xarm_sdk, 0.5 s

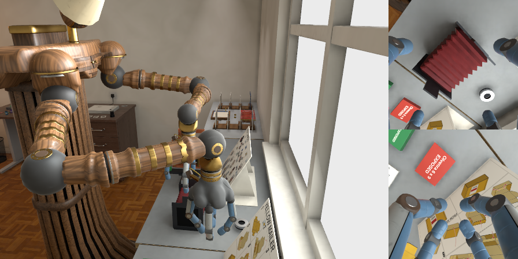R 657 -461 240, 0 0 -100, 100 -1 0, 36, tips 0 -28 179, 28 0 179, 0 28 179, -28 0 179. L 534 -112 217, 0 0 -100, 0 100 0, 170, tips 0 95 179, 94 0 179, 0 -95 179, -95 0 179. Base. Camera 724 -1199 835, -14 93 -34, 99 14 -2
right.set_servo_cartesian([657.5, -460.9, 239.5, 179.8, 0.1, 89.6])
right.set_gripper_position(158)
right.move_thumb(0.0, -27.5, 179.4)
right.move_index(28.0, 0.4, 179.0)
right.move_middle(-0.1, 28.3, 179.3)
right.move_ring(-27.9, 0.1, 178.8)
left.set_servo_cartesian([534.0, -111.6, 217.2, -179.8, 0.1, 179.9])
left.set_gripper_position(740)
left.move_thumb(0.0, 94.8, 179.0)
left.move_index(94.5, -0.1, 178.9)
left.move_middle(-0.1, -94.8, 179.3)
left.move_ring(-94.8, -0.1, 179.1)
base.move(0.0, 0.0, 0.0)

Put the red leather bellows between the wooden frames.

right.set_servo_cartesian([657.5, -460.8, 239.5, 179.8, 0.1, 89.6])
right.move_thumb(0.0, -27.6, 179.4)
right.move_index(28.6, 0.4, 179.0)
right.move_middle(-0.1, 28.2, 179.3)
right.move_ring(-28.0, 0.2, 178.8)
left.set_servo_cartesian([532.9, -110.9, 181.0, -179.8, 0.1, 179.9])
left.set_gripper_position(742)
left.move_thumb(0.0, 95.0, 178.9)
left.move_index(95.2, -0.1, 178.8)
left.move_middle(-0.1, -95.2, 179.2)
left.move_ring(-95.2, -0.1, 179.0)
base.move(0.0, 0.1, 0.0)
